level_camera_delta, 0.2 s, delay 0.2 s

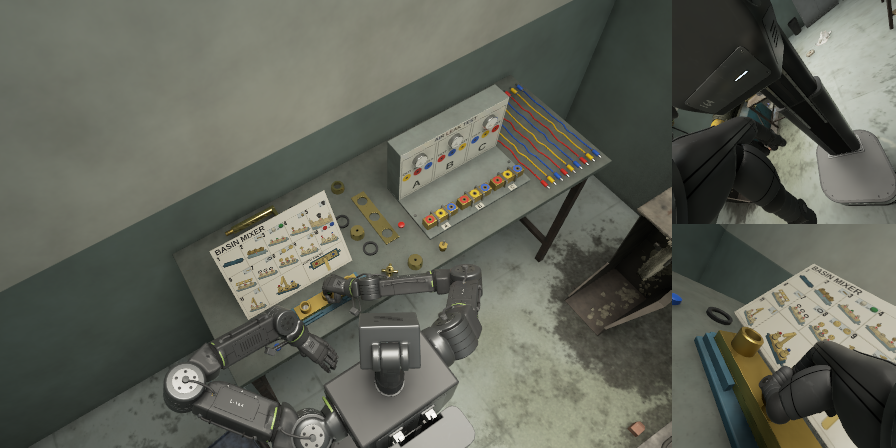R -164 1647 727, -37 93 7, -85 -36 39, 0, tips 32 37 66, 14 41 105, 5 34 54, -8 32 49, -19 31 45. L -172 1472 446, 0 100 1, -86 -1 52, 78, tips 12 7 104, 18 -82 106, 4 -85 105, -10 -85 102, -24 -85 87. Base. Camera 1692, -7 85 52, 100 8 0

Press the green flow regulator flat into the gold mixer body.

R501506501499501498500t500500500i500498500m500500500r500500500l500500500 L499500501500500500499t500500500i500497499m500500500r500500500l500500500 B500500500
